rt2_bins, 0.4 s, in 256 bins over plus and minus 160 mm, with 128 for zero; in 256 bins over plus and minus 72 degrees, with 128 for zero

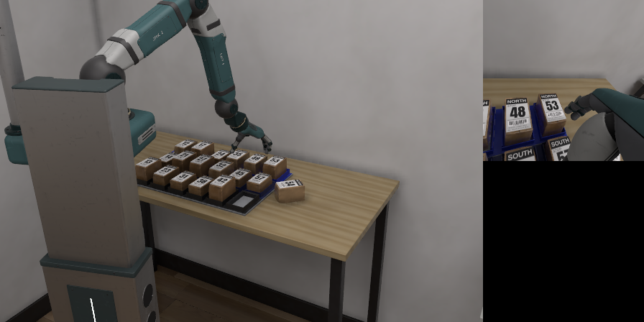R 527 -271 152, 26 24 -93, 49 -87 -9, 96, tips 15 -15 121, 21 109 122, 4 109 124. Base. Camera -1099 -666 851, 88 23 -40, 24 -97 -3

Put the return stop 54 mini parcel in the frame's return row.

0 118 101 123 125 130 127 0 128 125 126 128 132 126 128 132 125 128 128 128
